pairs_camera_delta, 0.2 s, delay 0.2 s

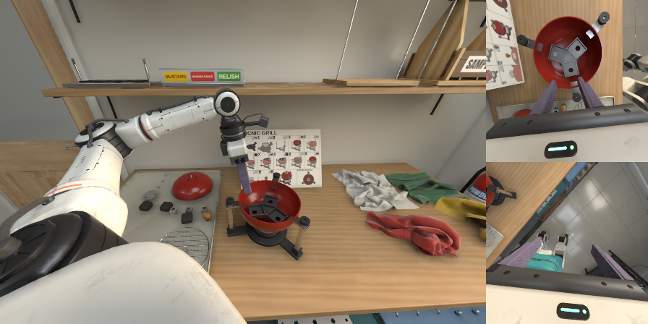R 308 134 27, 0 87 50, 64 38 -66, 128. L 10 70 530, 19 84 51, 9 50 -86, 55. Base. Head 50 30. Camera 1388, 0 -87 -50

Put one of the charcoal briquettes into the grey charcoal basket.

R: position x=-1 y=+0 z=+0 | L: position x=-94 y=+11 z=+35 rotation rx=-0.1 ry=+0.9 rz=+4.6 | base forward=+0 left=+0 turn_left=+0.0
